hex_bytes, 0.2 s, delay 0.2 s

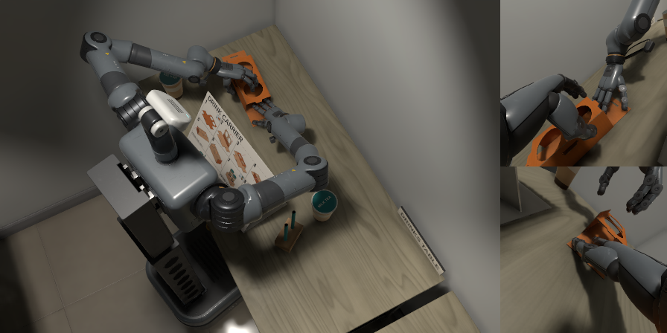R 6 1816 1033, -7 99 9, -53 -11 84, 49, tips 72 86 86, 34 146 93, 6 156 98, -22 148 93. L -103 1678 1119, 26 95 -15, -96 25 -10, 69, tips 17 -10 123, 27 -89 125, 6 -102 124, -16 -84 121. Base. Camera 1792, -4 90 43, 100 4 0

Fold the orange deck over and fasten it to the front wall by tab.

8008008008008008007BA8008008008008008008008137DD80080080080080080080080080057E80080080080080080080082A7FF800800800800800800
